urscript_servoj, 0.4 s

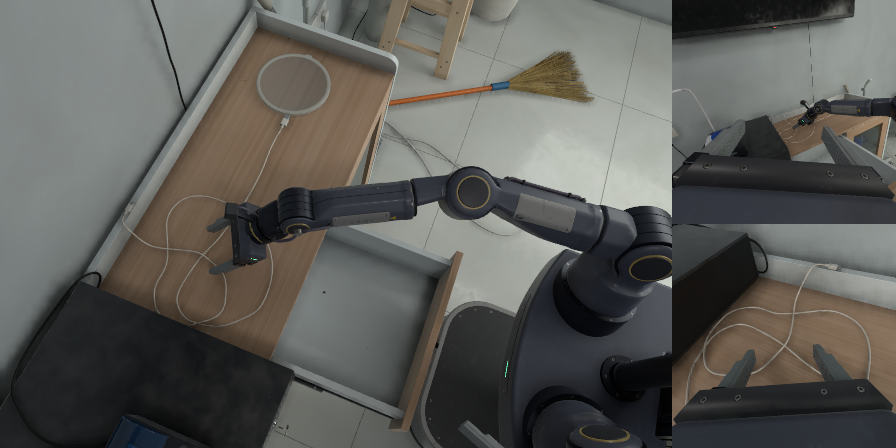R joints -8 89 48 21 117 -35 -6, 821 68 783, 66 39 -64, 50 -86 0, 82. L joints 26 -36 -16 135 75 54 49, 337 294 1087, 94 -34 -7, -35 -89 -28, 110. Torso joints 384. Camera 512 317 1755, 10 -38 -92, -93 -37 5
servoj([-0.1362, 1.5599, 0.8313, 0.3742, 2.0352, -0.6089, -0.0990]) # right
rq_move(65) # right
servoj([0.4471, -0.6211, -0.2865, 2.3641, 1.3112, 0.9423, 0.8503]) # left
rq_move(0) # left
set_torso([0.384])

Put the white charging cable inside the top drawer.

servoj([-0.1314, 1.5741, 0.8350, 0.3669, 2.0354, -0.5987, -0.1088]) # right
